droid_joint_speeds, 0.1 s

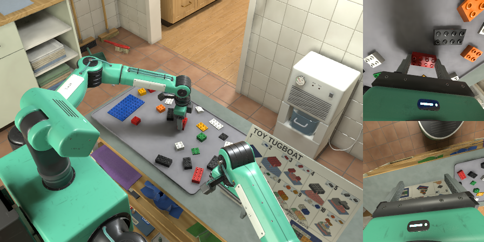R joints 100 65 -78 131 -72 103 -111, 406 -277 255, 0 0 -100, 0 100 0, 110. L joints 87 33 -100 79 89 -78 -13, 685 205 29, 0 0 -100, 86 51 0, 63. Torso joints 598. Base. Camera -74 -566 1158, 49 50 -72, 72 -69 1

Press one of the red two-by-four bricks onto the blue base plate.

[0.00, 0.00, 0.00, 0.00, 0.00, 0.00, 0.00, 0.00, 0.11, 0.11, 0.07, 0.13, 0.05, -0.15, -0.09, 0.55, 0.000, 0.000, 0.000, 0.00]
